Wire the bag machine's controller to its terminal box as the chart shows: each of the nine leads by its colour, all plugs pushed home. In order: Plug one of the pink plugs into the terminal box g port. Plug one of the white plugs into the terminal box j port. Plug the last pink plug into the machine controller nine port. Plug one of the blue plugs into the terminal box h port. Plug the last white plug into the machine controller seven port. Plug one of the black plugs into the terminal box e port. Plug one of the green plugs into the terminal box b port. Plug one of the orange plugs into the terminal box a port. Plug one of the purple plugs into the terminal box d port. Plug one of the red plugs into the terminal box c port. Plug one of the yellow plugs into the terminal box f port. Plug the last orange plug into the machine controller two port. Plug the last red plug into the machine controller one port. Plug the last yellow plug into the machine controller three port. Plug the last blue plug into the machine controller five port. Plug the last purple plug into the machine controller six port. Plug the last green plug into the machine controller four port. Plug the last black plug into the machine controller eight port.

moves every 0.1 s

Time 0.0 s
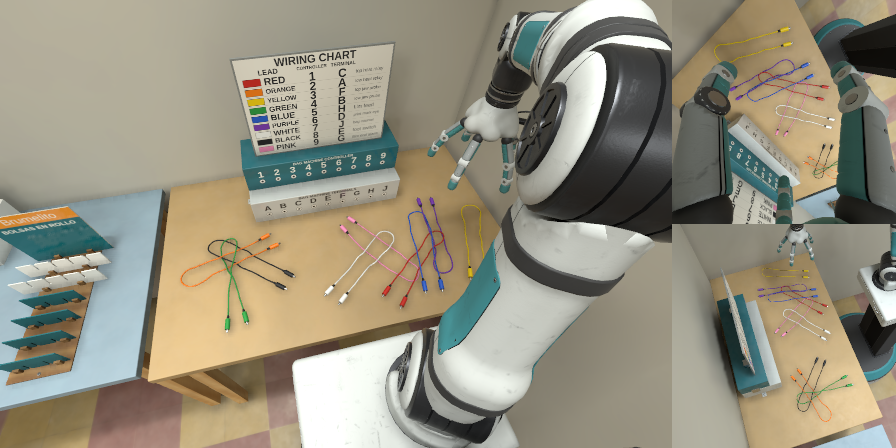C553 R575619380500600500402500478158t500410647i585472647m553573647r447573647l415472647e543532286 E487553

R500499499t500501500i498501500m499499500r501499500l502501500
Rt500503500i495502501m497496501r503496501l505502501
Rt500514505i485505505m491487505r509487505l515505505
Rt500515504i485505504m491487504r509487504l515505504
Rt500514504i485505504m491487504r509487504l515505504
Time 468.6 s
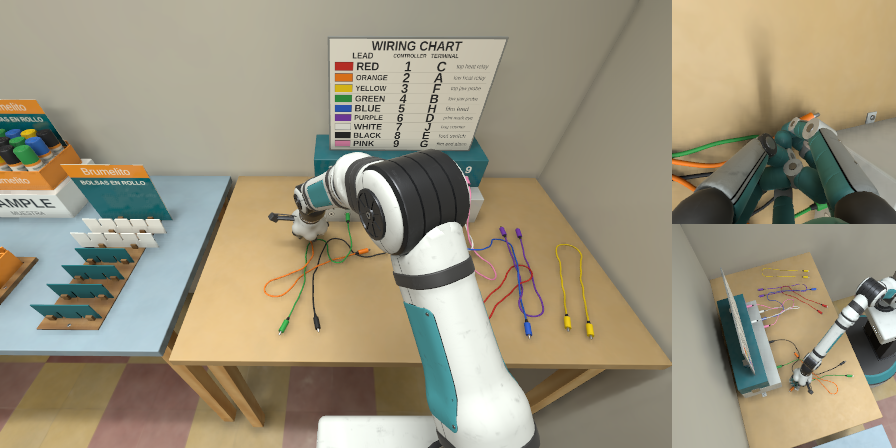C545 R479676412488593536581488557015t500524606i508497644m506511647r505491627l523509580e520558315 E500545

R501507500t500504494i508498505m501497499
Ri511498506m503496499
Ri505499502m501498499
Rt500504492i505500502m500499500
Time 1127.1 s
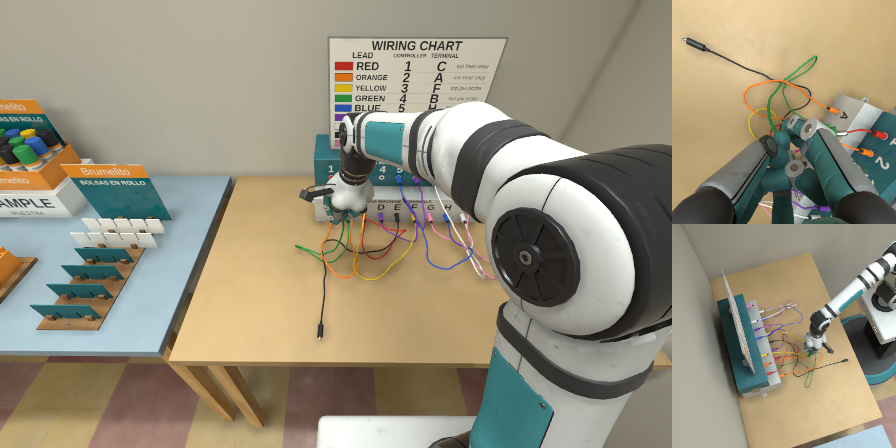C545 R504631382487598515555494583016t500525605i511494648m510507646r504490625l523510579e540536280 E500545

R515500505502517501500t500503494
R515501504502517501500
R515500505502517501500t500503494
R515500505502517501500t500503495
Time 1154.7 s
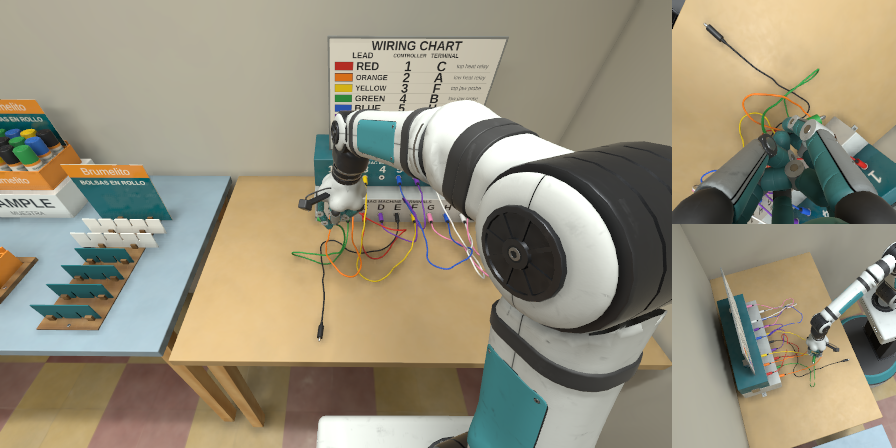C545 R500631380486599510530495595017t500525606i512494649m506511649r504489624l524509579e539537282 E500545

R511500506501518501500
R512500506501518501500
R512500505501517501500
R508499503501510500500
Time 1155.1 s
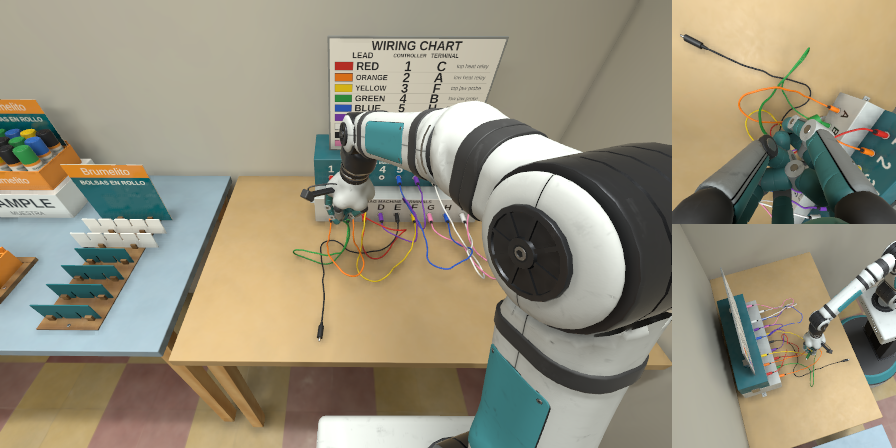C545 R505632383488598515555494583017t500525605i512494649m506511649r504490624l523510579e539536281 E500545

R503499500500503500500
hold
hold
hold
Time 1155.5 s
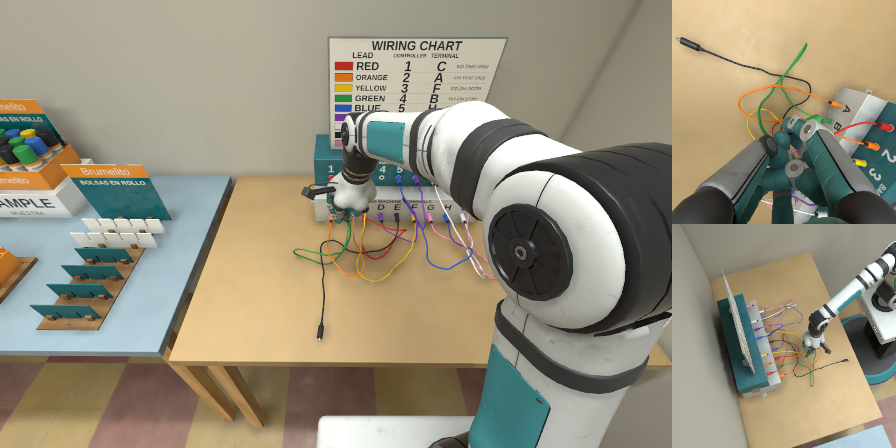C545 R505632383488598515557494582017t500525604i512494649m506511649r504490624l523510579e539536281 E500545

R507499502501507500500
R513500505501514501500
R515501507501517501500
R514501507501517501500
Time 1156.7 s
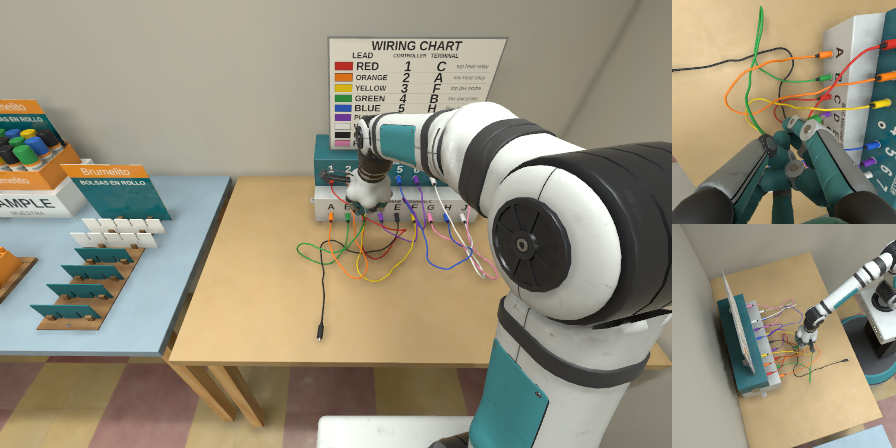C545 R517633390496597522589493545017t500525606i512494649m506511649r504489624l524509578e540537282 E500545

hold
hold
hold
R507502505500501500500
R512505511500503500500
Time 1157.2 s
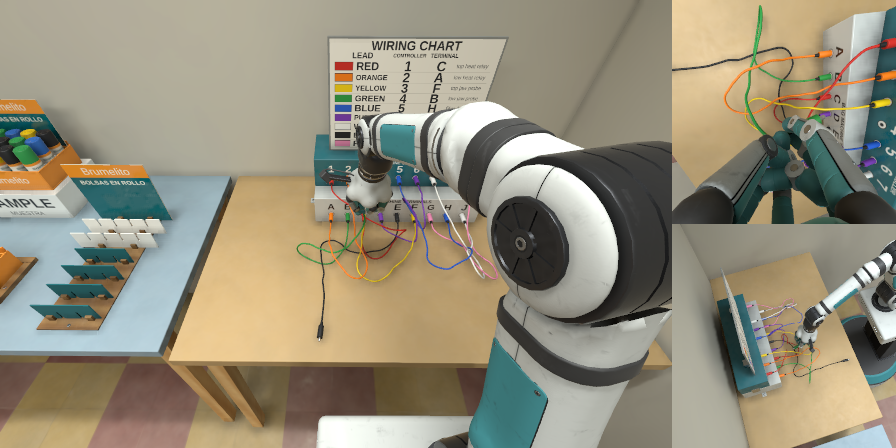C545 R518633391496597522589493544017t500525605i512494649m506511649r504490624l523510579e541537284 E500545

R515507514501504500500
R516507515501505500500
R516506515501505500500
R516507515501505500500
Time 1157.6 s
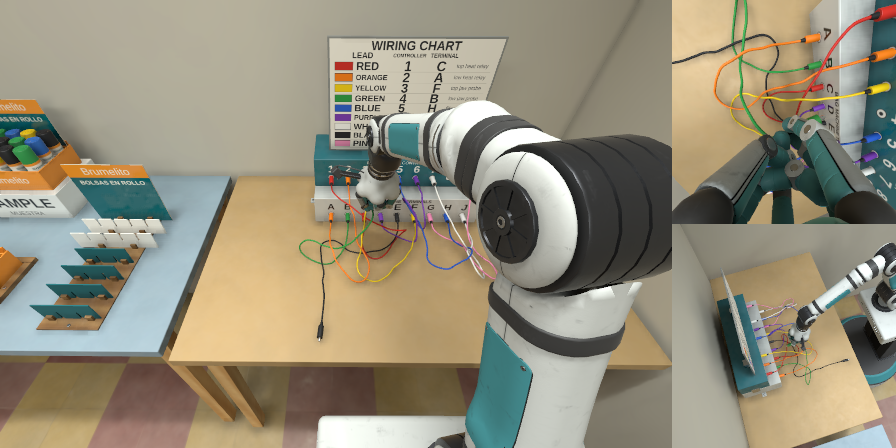C545 R524637398498597523592493538017t500525604i512494649m506511649r504490624l523510579e541539289 E500545

R516507515501505500500
R516507515501504500500
R515506517501504500500
R513506519500504500500
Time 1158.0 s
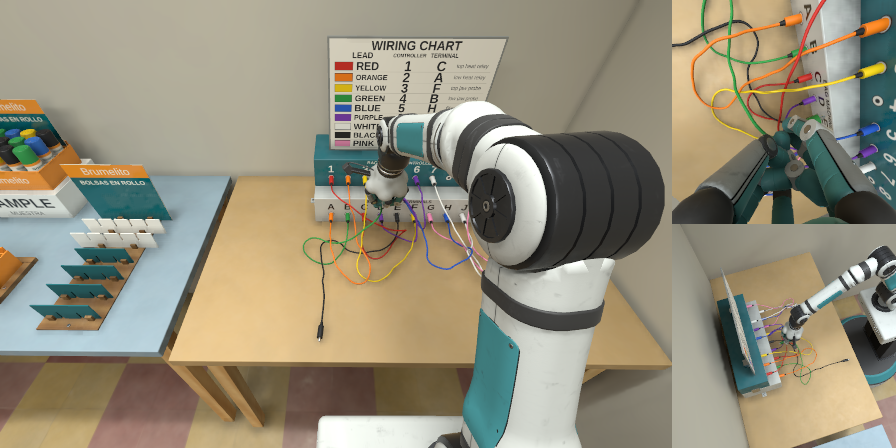C545 R531640405499597524595493531017t500525605i512494649m506511649r504490624l523510579e542542296 E500545

R510506520
R508505521501501500500
R506504522501501500500
R504504523
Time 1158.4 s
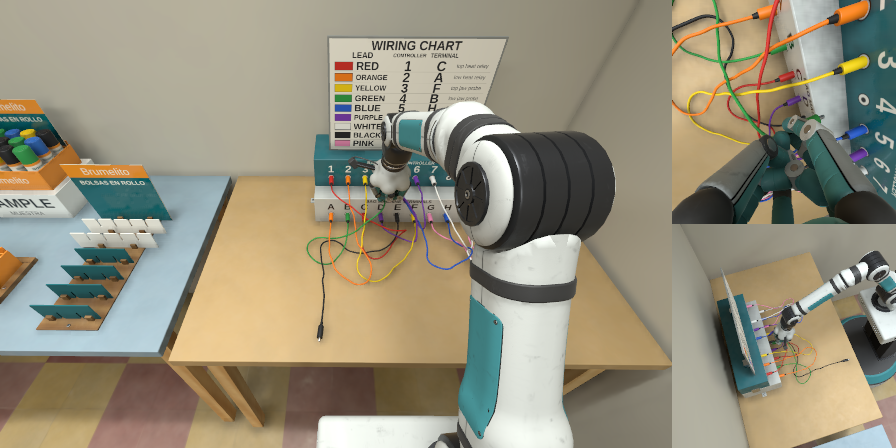C545 R534643415500597524595493529017t500525604i512494649m506511649r504490624l523510579e542546305 E500545

R503504524
R503503523
R503502519
R502501515
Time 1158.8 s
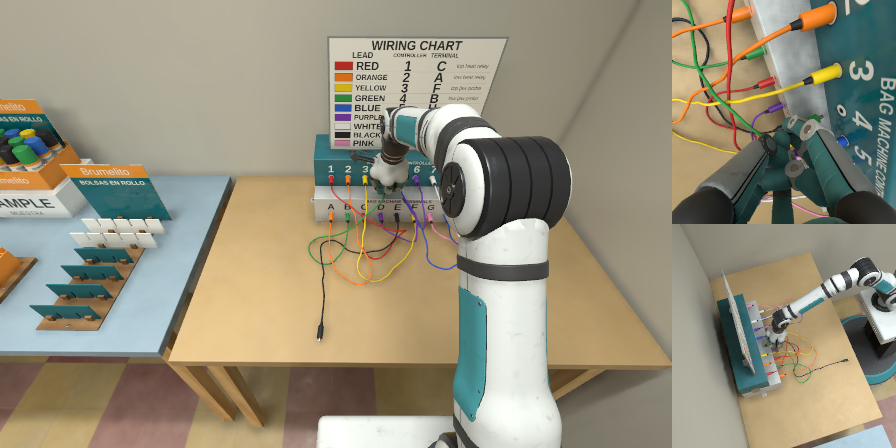C545 R535645425500597524595493529017t500525606i512494649m506511649r504489624l524509578e542552313 E500545

R501500508
hold
hold
hold
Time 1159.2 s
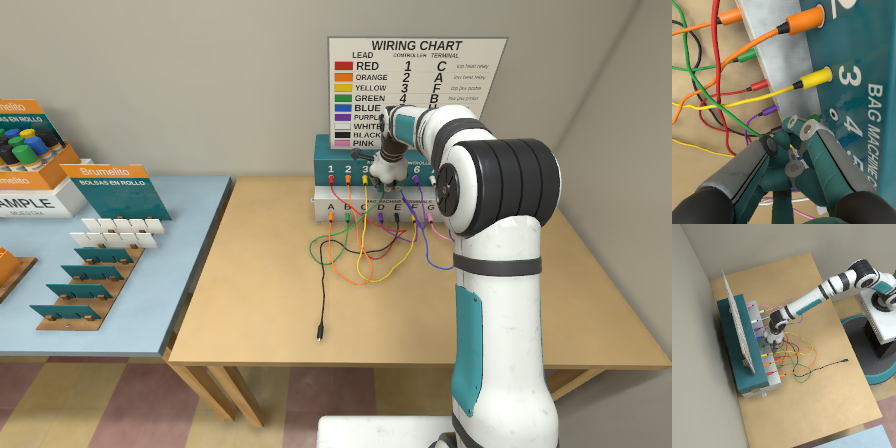C545 R535645427500597524595493529017t500525604i512494649m506511649r504490624l523510579e542554315 E500545

hold
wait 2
R502499503503500500500
R502498506506500500500
hold
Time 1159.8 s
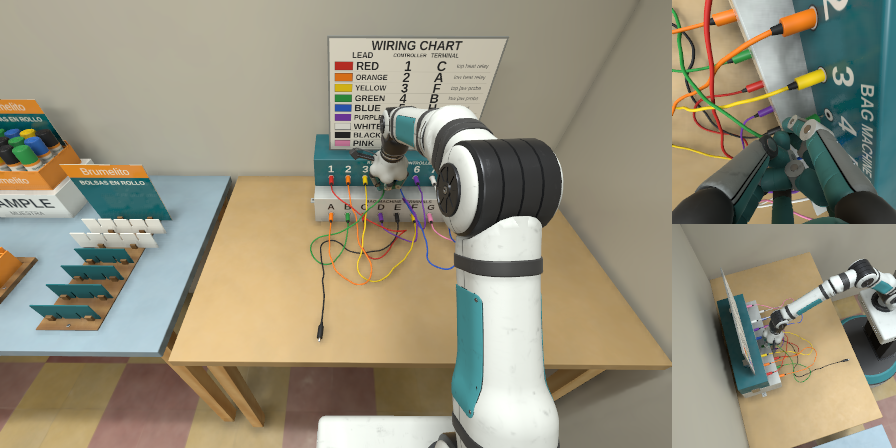C545 R535645429500596528595491528017t500525604i512494649m506511649r504490624l523510579e542553314 E500545

R501498500
hold
hold
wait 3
R501499500
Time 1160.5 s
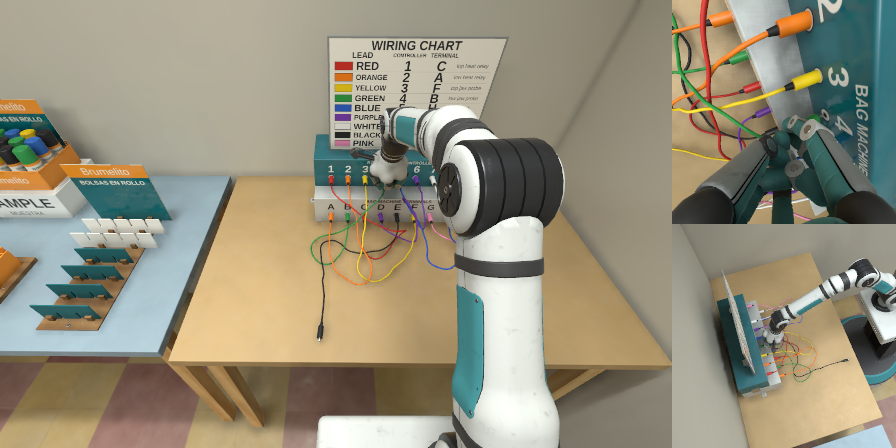C545 R535645429500596529595491528017t500525604i512494649m506511649r504490624l523510579e542553314 E500545

R501499502
R501499503
R501499502
Rt500503495i499504498m501497498
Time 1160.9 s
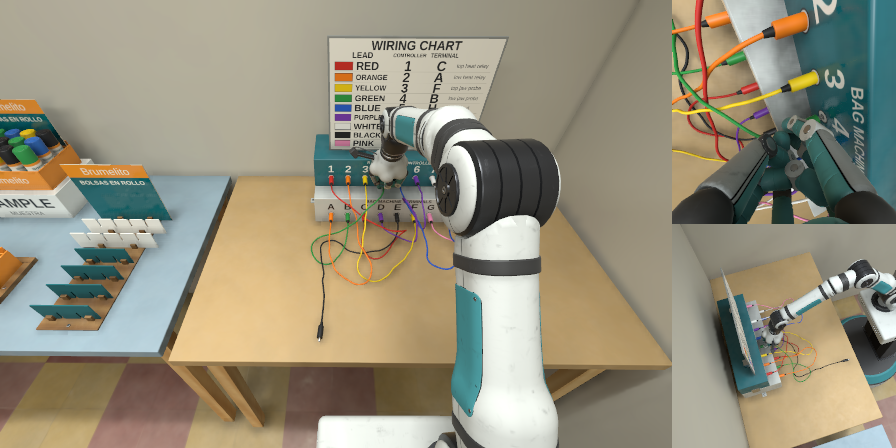C545 R535645430500596529595491528016t500525606i511494649m506511649r504489624l524509578e542554315 E500545

Ri501505498m503498498
Ri503507499m506498499
Rt500503494i502510498m506495498
Ri499511496m506491497
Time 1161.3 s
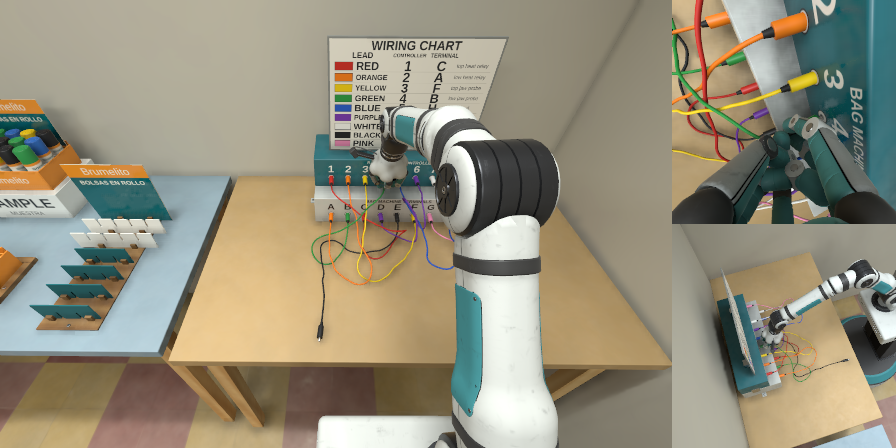C545 R535645431500596529595491528018t500525605i512495648m506512648r504490625l523510579e542554315 E500545

Ri496512495m504487495
hold
hold
R501500500t500503494i496503499m499495499
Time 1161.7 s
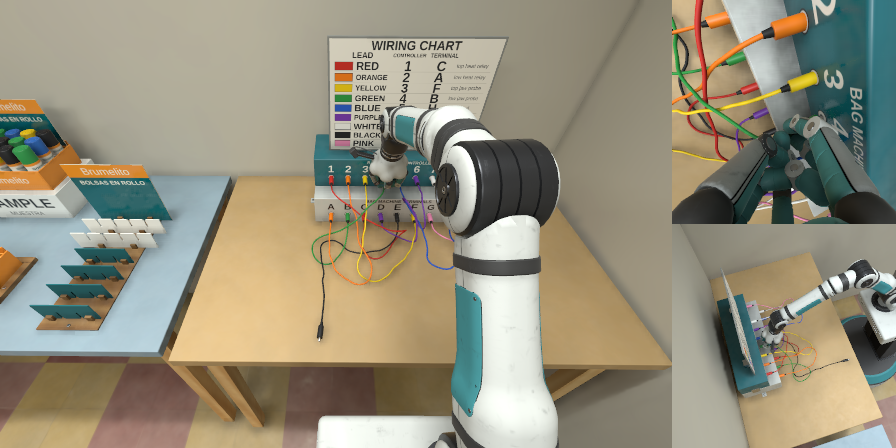C545 R535645431500596529595491528017t500525605i512495647m507512647r504489624l523509579e542554315 E500545

R501501501i494504499m499493499
R501501502t500503494i495505499m500492499
R501501501i495508498m502490499
Ri495512497m504488497
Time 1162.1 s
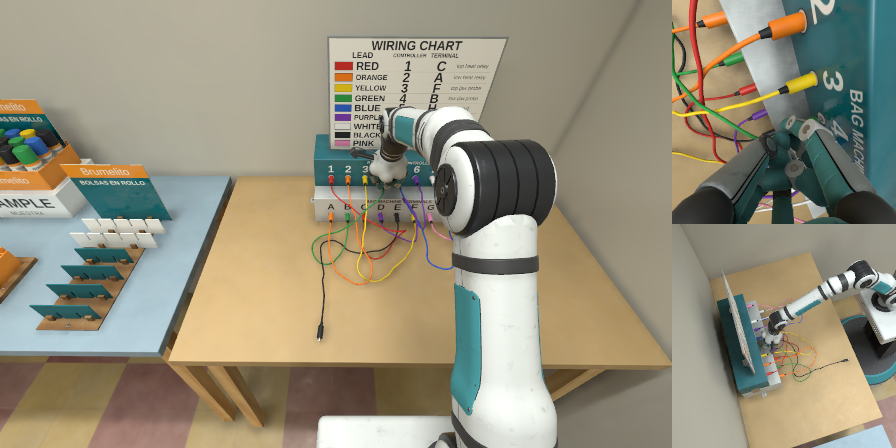C545 R535646431500596529595491528015t500525605i509493648m503510648r504490624l523510579e542555316 E500545

Ri495513495m504488496
hold
hold
hold
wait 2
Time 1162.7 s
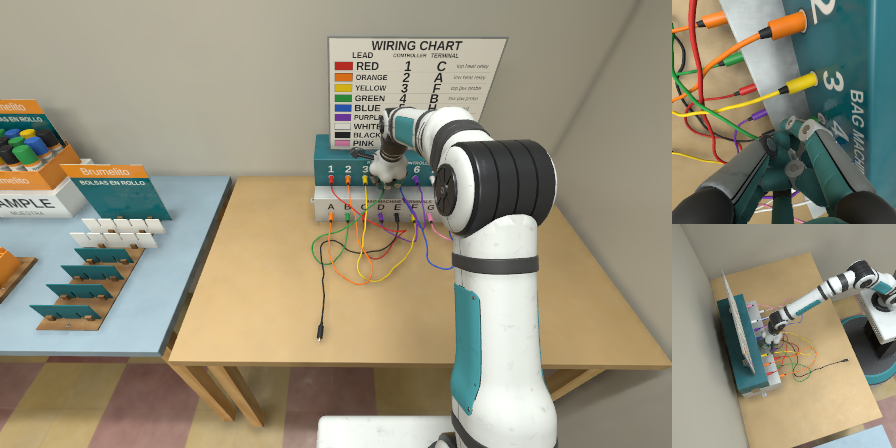C545 R535646431500596529595491528015t500525604i509493648m503510648r504490624l523510579e542555316 E500545

R501498501
R502498502
R502498503
R501498503t500503495i502506499m506497499
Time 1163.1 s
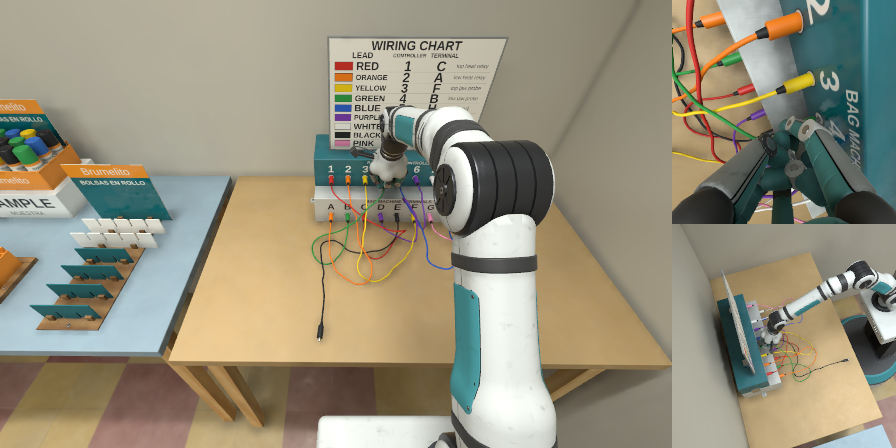C545 R536646432500596529595491528015t500525605i508493647m502510647r504489624l523509579e542555317 E500545

Ri505509499m510497500
Rt500503494i507509500m512499500
R501498501i507509500
Ri506509500m511497501
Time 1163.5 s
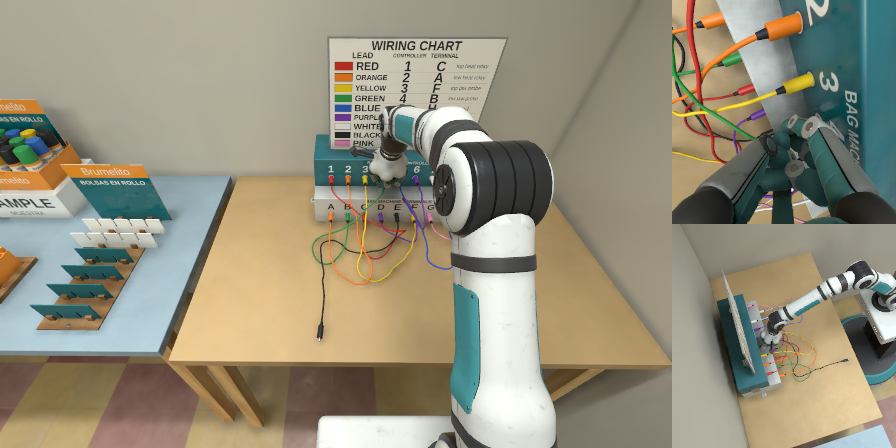C545 R535645432500596529595491528017t500525605i510494646m505512646r504490624l523510579e542556317 E500545

Ri504510501m510495501
hold
hold
R501499503
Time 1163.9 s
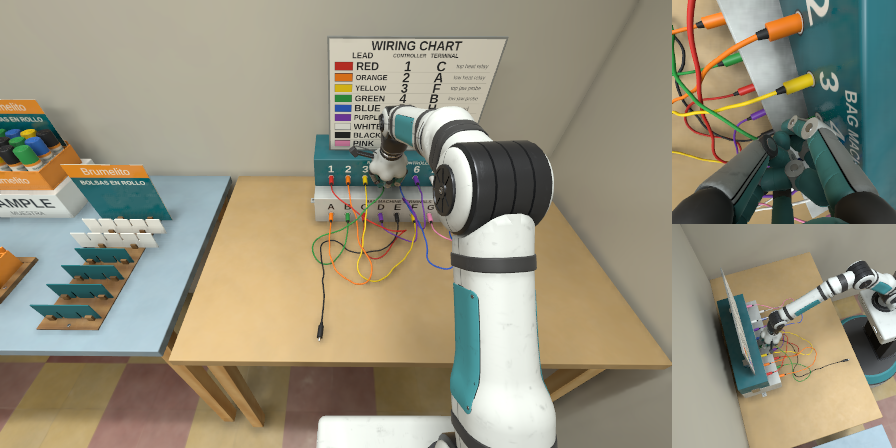C545 R535645432500596529595491529016t500525604i510495647m505511646r504490624l523510579e542556317 E500545

R501500504
R501500505
R501500505
R501499505i501504501m503494500
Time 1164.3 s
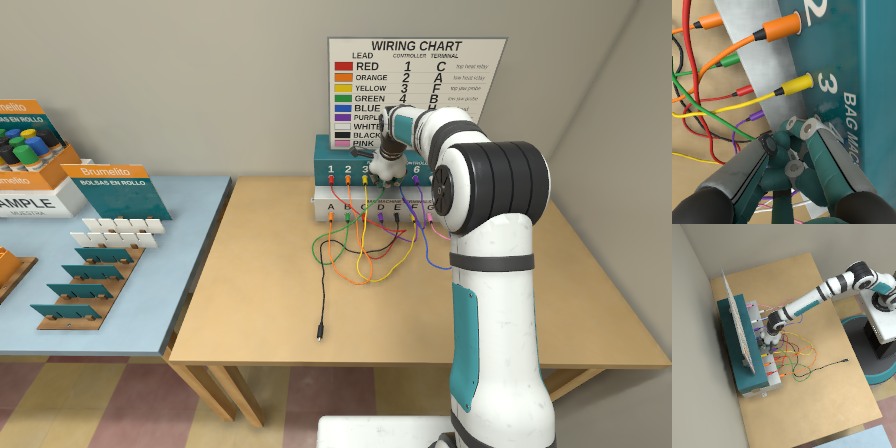C545 R535646433500596528595491528016t500525605i508494646m503511646r504489624l524509578e542556318 E500545

R501499504t500503495i503506501m504489499
Ri505509502m505489499
Ri506509502m505490499
Rt500503494i507509502m507492500
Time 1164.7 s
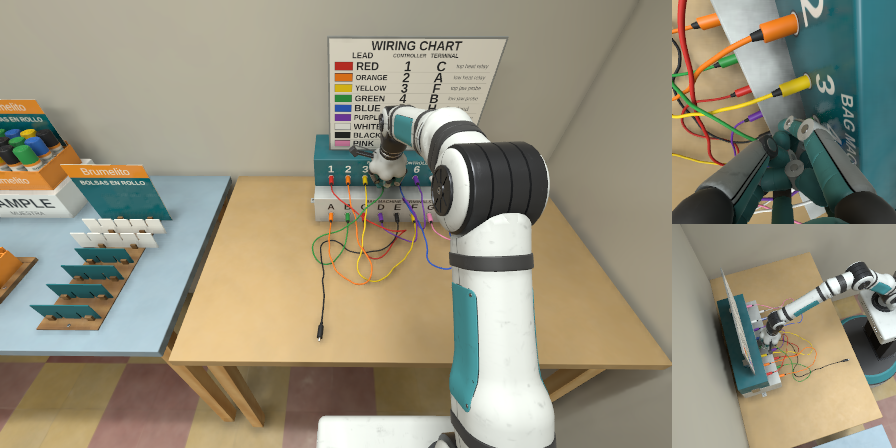C545 R535646433500596529595491528014t500525604i507492647m501509647r504490624l523510579e542557318 E500545

Rm508494500
hold
hold
R502498503
R502497504
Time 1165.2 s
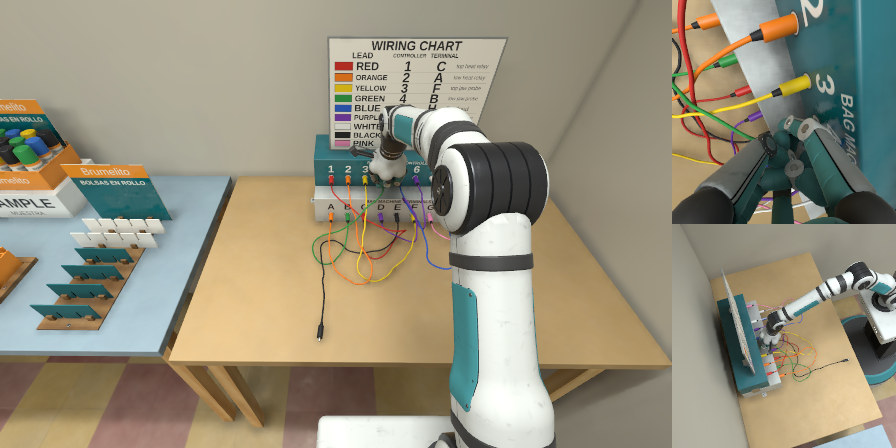C545 R536646434500596528595491529014t500525605i507491647m501509646r504489624l523509579e542557318 E500545

R502497505
hold
R502498504
hold
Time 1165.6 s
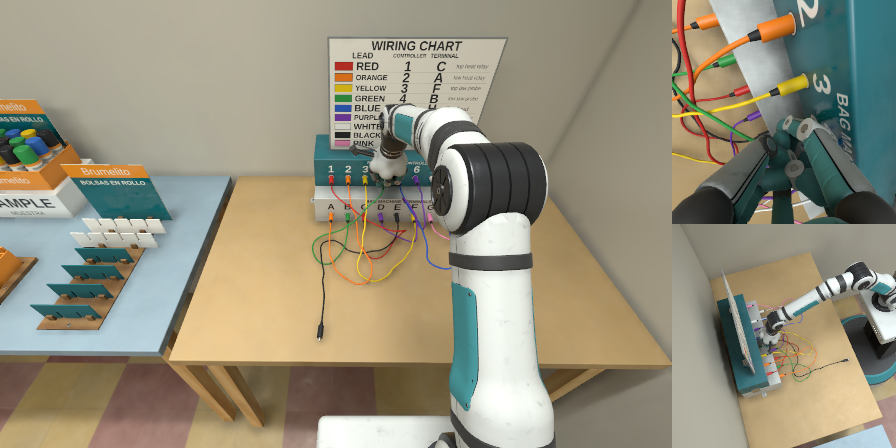C545 R536645434500596528595491529013t500525605i506491646m500508646r504489624l523510579e542557319 E500545

hold
hold
hold
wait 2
R501499504
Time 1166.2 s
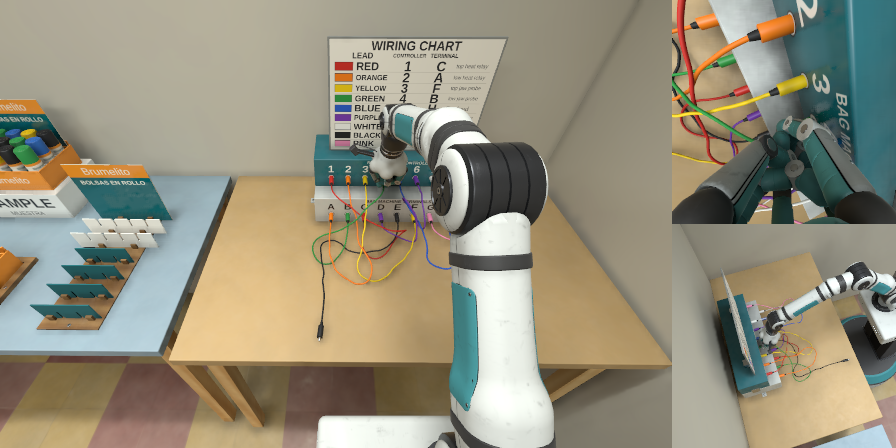C545 R536645434500596528595491529013t500525604i506491646m500507645r504489624l523510579e542557319 E500545

hold
R502500505
hold
R502500505
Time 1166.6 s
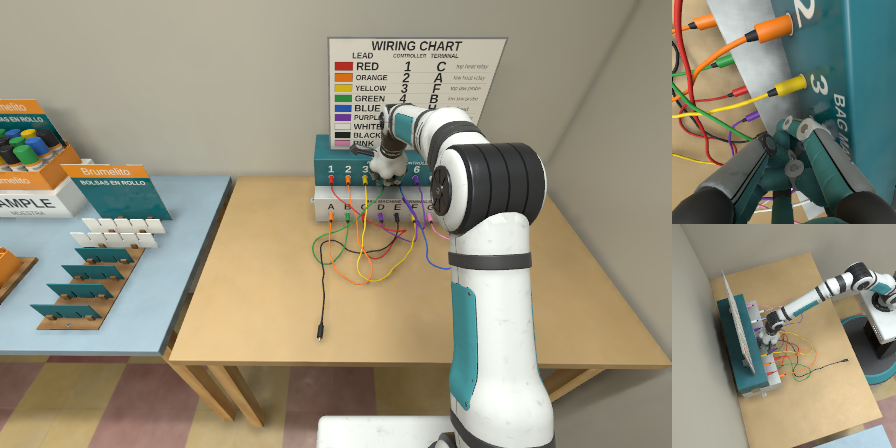C545 R536645435500596529595491529013t500525605i506491646m500507646r504489624l524509578e542558319 E500545

hold
hold
hold
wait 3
R501499500
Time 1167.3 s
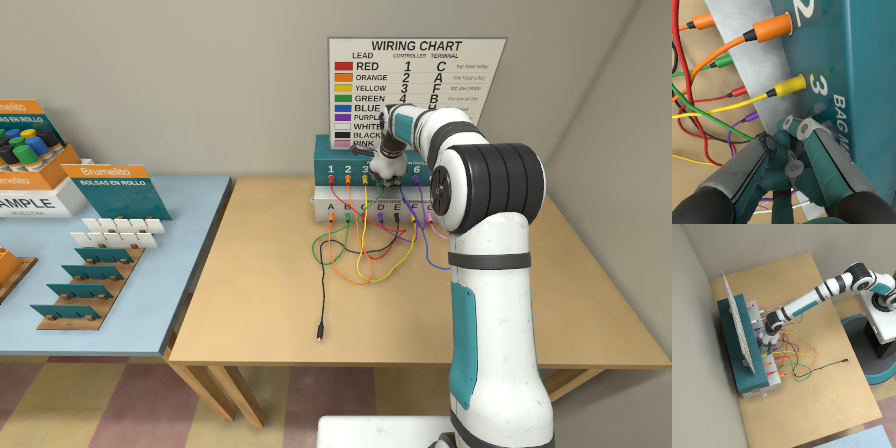C545 R536646435500596529595491529013t500525605i507491647m500508646r504489624l524509579e542558319 E500545

R500500497
R499501495
R499501495
R500501496
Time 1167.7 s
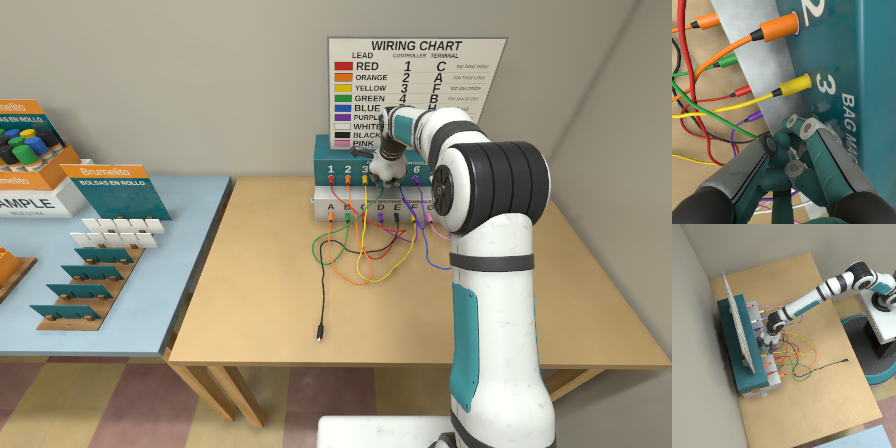C545 R535646433500596529595491529016t500525604i512493649m505510648r504489624l523510579e542556318 E500545

R500500497i497505497m501498498
R500500497t500503495i495507496m502498498
Ri494508495m502498498
Ri492509494m501494497
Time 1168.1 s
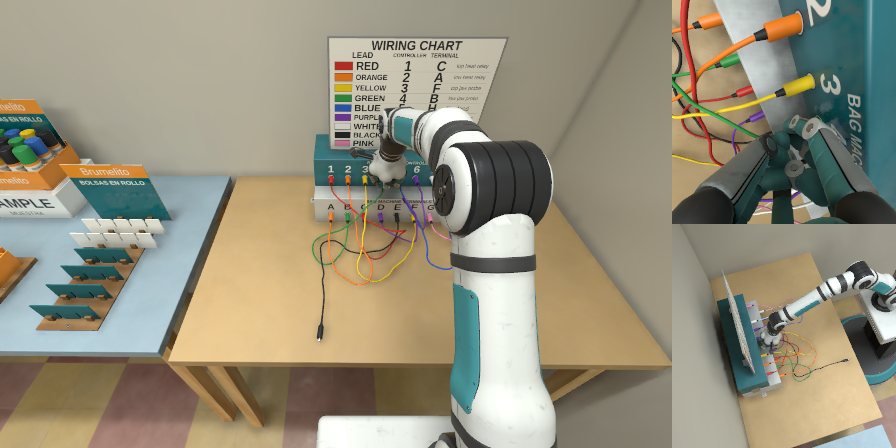C545 R535646432500596529595491528017t500525605i512496648m507512648r504490624l523510579e542556317 E500545

Rt500503494i490510493m500490496
Ri488510492m500486495
hold
hold
Rt500503495i506499500m504505500
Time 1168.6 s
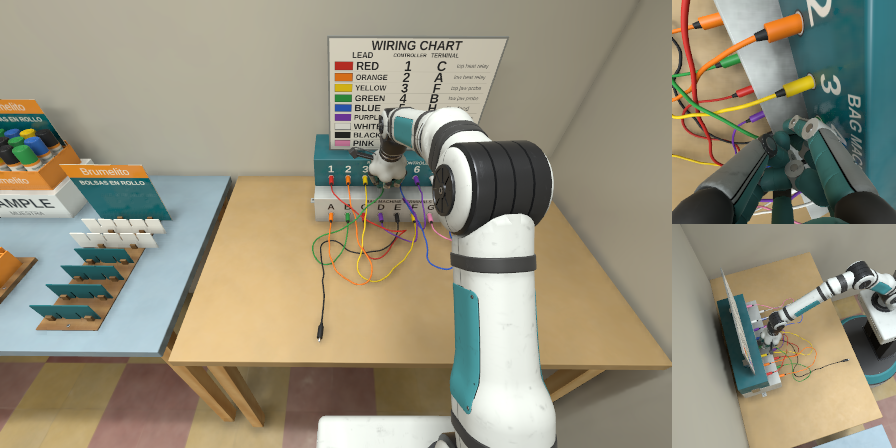C545 R535646432500596529595491528017t500525606i512495648m506512648r504489624l524509578e542556316 E500545

Ri507500500
Ri507501500m504505500
Rt500503494i507501500m504505500
Ri507501500m504505500
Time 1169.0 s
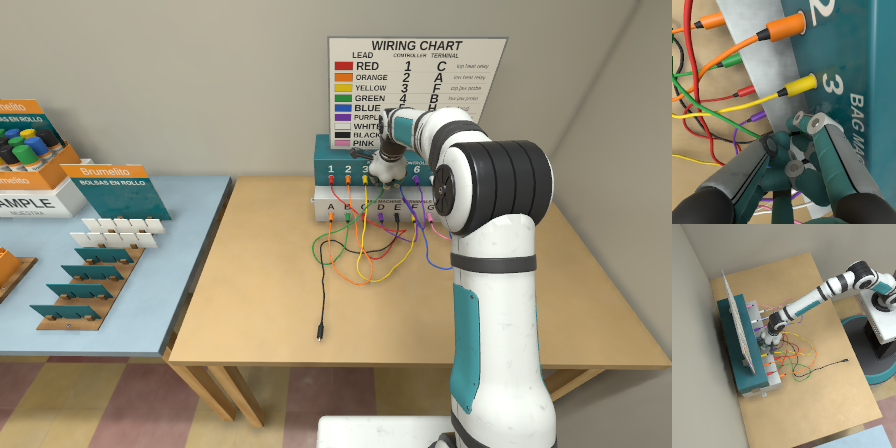C545 R535647432500596529595491528022t500525605i517494647m510517647r504490624l523510579e542556317 E500545

Ri507501500m504505500
Ri507501500m504505500
Rt500503495i508500500m504505501
Ri509498501m502502501
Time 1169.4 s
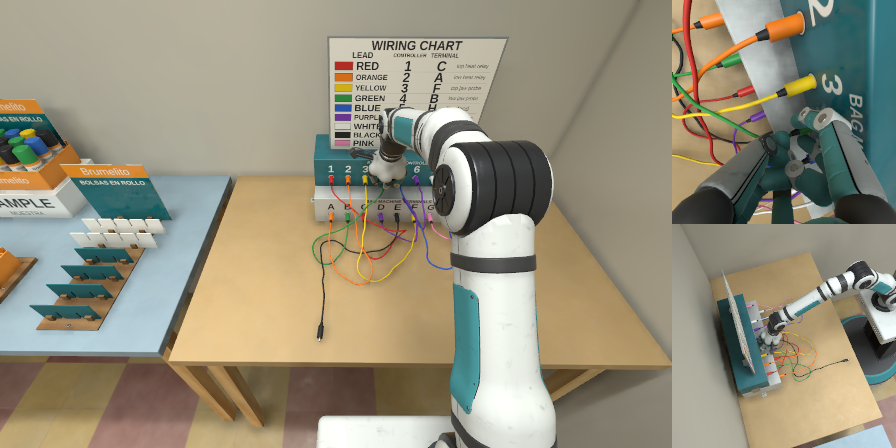C545 R535647432500596529595491528026t500525606i525494647m515523648r504489624l524509579e542556317 E500545

Ri510495502m500500501
Ri503497502
R501499499i499498500m501499499
R501497498i496500499
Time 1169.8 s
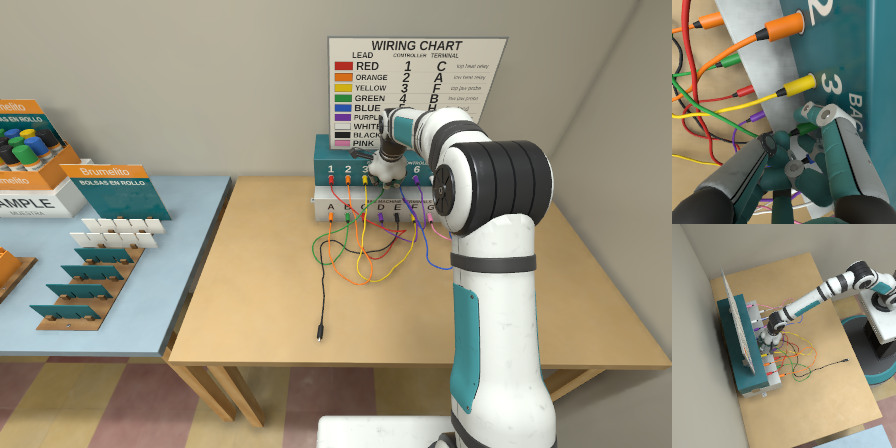C545 R535647432500596529595491528026t500524608i530491648m515522648r504489624l524509578e542556317 E500545

R501489492
R501480483m501501499
R500477469499499500500m501501499
R498480456499497500500
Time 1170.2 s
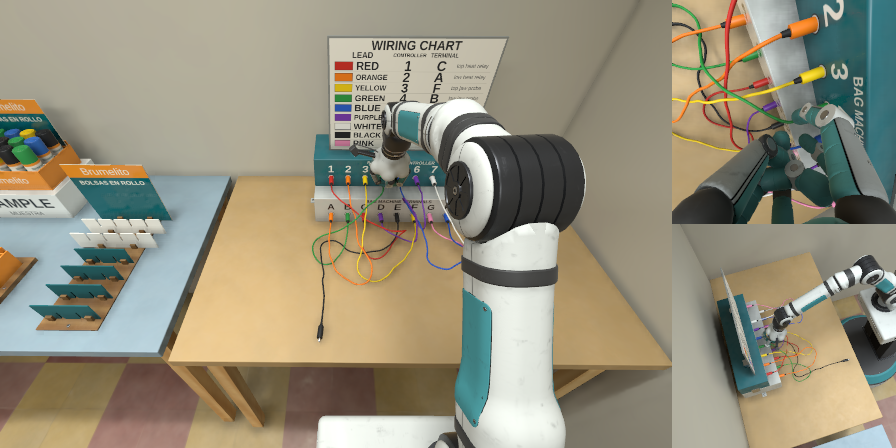C545 R535639422500596529595491530027t500525605i528491647m516523646r504489624l523509578e542550309 E500545

R495489450499493500500
R492498449499490500500i500500499
R490504450499488500500
R490506450499486500500
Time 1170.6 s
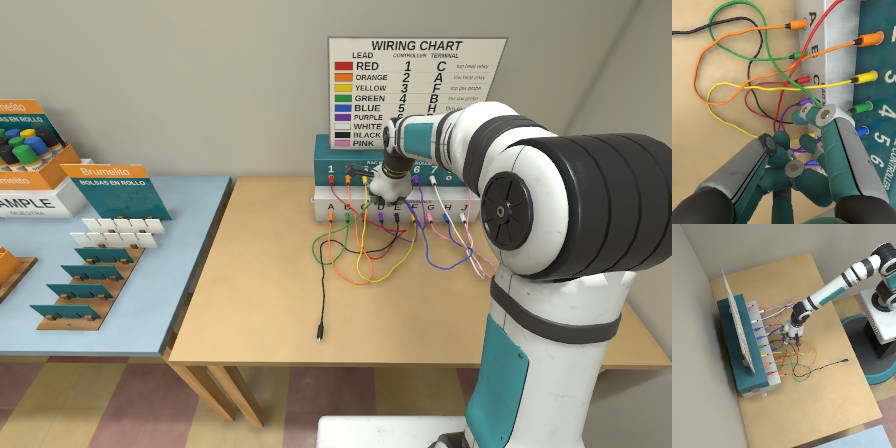C545 R531638403497596528590491542027t500525607i527491647m516523646r504489624l523509578e543540291 E500545

R490507451498485500500
R490507453498483500500
R489508460499478500500
R488508468499474500500
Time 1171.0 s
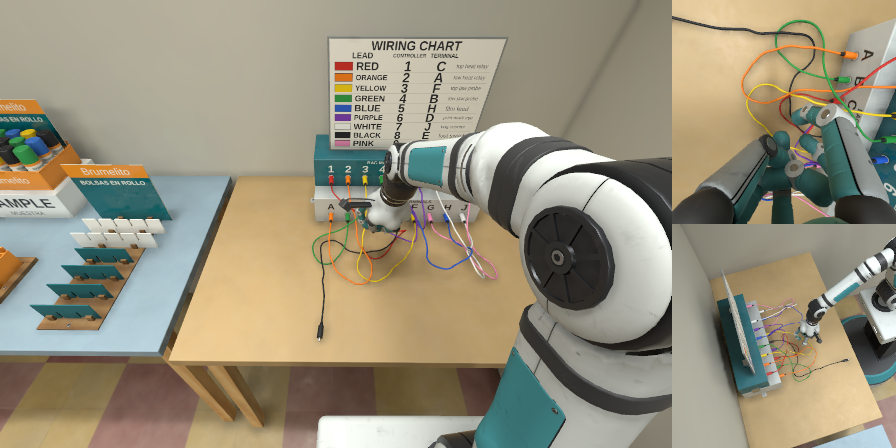C545 R525642382488596525572491569027t500525605i527491646m516523646r504489624l523509578e543535278 E500545

R488508478499470500500
R489509485499467500500
R489509489499465500500
R488508490499465500500
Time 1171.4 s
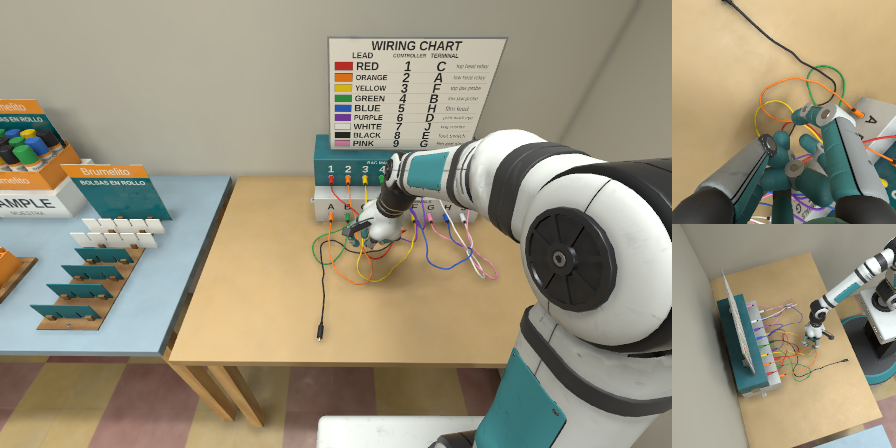C545 R519646375479597515530492595027t500525606i527491646m516523646r504489624l523509578e543535277 E500545

R487508491499465499500
R487508492500465499500
R487508492500465499500
R486508491500465499500
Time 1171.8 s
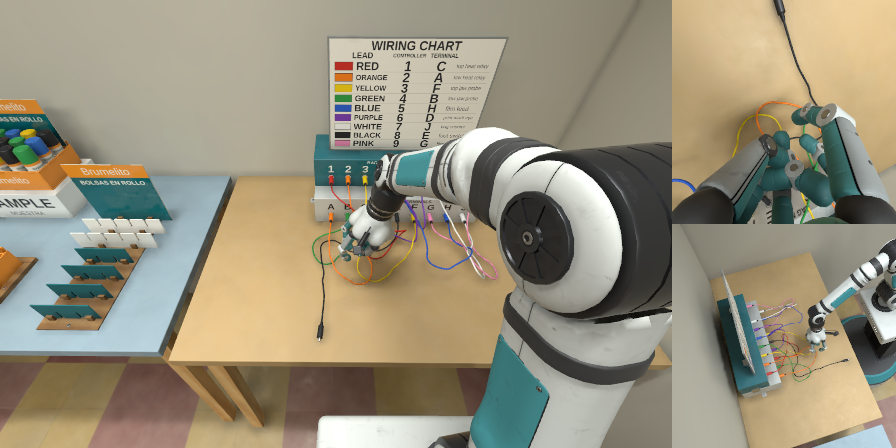C545 R513650371476597502477492597027t500525605i527491646m516523646r504489624l523509578e542537283 E500545

R485508491500465500500
R485508492500465500500
R484508492500465499500
R484508491500465499500
